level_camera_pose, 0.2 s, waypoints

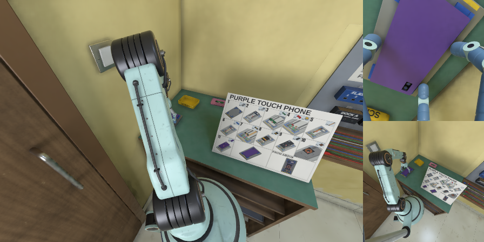R -102 562 632, 0 100 0, -90 0 43, 94, tips 0 -68 147, 42 24 146, -42 24 146. Base. Head -97 43. Camera 599, 0 68 73, 100 0 0
R475641408500600500410500543094t500500500i500500500m500500500 B500500500 E500500

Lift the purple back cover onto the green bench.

R474642408500600500410501543094t500499500m500500499
